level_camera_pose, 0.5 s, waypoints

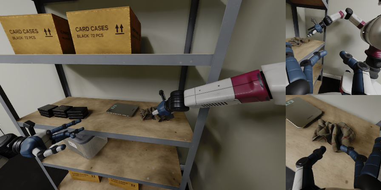R 101 317 510, -18 65 73, 91 -17 37, 38, tips 0 -29 144, 23 102 129, 0 27 147, -23 102 129. L -290 299 268, 99 -10 0, -1 -6 -100, 34, tips 0 26 145, 23 -103 129, 0 -25 147, -23 -103 129. Camera 1363, 0 38 93, 100 0 0
R525579377482565573591483537038t500500500i500500500m500500500r500500500 L428575317599490500499494400034t500500500i500500500m500500500r500500500

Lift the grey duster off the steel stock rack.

R523595395483566573591482537039t500501499i500500499r500500499
